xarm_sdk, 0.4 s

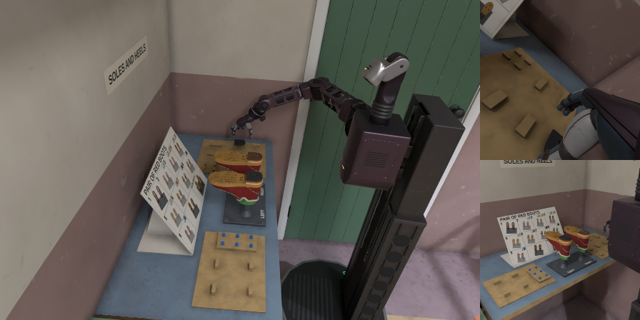R 553 -413 852, -1 2 -100, 99 15 -1, 67, tips 13 -1 105, 20 79 105, 5 79 105, -8 34 55, -18 33 50. Base. Camera 350 1012 1676, 12 -82 -56, -98 -18 6
arm.set_servo_cartesian([552.8, -413.0, 851.9, -179.5, -1.0, 98.7])
arm.set_gripper_position(705)
arm.move_thumb(12.9, -0.6, 104.6)
arm.move_index(20.2, 79.0, 105.3)
arm.move_middle(5.0, 78.8, 105.4)
arm.move_ring(-8.1, 34.1, 55.3)
arm.move_little(-17.6, 32.7, 50.3)
base.move(0.0, 0.0, 0.0)

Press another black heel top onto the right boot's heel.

arm.set_servo_cartesian([567.4, -467.2, 822.1, -179.6, 0.0, 97.9])
arm.set_gripper_position(706)
arm.move_index(20.2, 79.2, 105.3)
arm.move_middle(4.9, 78.7, 105.4)
arm.move_ring(-8.1, 34.4, 55.3)
arm.move_little(-17.4, 32.7, 50.4)
base.move(-0.1, -0.1, 0.0)
